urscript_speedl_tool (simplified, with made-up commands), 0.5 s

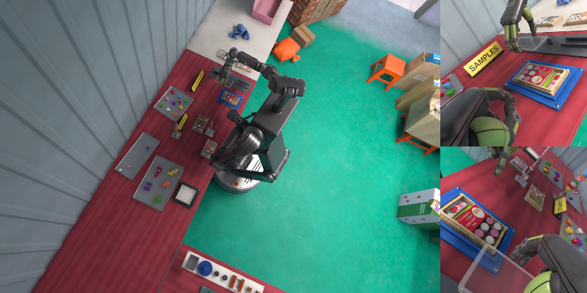R 276 1703 1130, -1 100 -1, -41 -1 -91, 74, tips 15 2 124, 24 91 125, 6 91 125, -10 40 63, -22 39 57. L 339 1699 836, 12 97 21, 58 10 -81, 0, tips 32 -78 95, 28 -110 122, 6 -40 64, -10 -37 59, -22 -38 54. Base. Camera 1761, 13 93 33, 99 -14 0

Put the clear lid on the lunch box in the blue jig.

right: speedl(in_tool([0.158, 0.118, 0.013, 0.00, 0.00, 0.00]), a=5)
right: rq_move(99)
right: set_thumb([0.000, 0.000, 0.000])
right: set_index([0.000, 0.000, 0.000])
right: set_middle([0.000, 0.000, 0.000])
right: set_ring([0.000, 0.000, 0.000])
right: set_little([0.000, 0.000, 0.000])
left: speedl(in_tool([0.000, 0.000, 0.000, 0.00, 0.00, 0.00]), a=5)
left: rq_move(255)
left: set_thumb([0.000, 0.000, 0.000])
left: set_index([0.000, 0.000, 0.000])
left: set_middle([0.000, 0.000, 0.000])
left: set_ring([0.000, 0.000, 0.000])
left: set_little([0.000, 0.000, 0.000])
set_base([0.000, 0.000, 0.000])
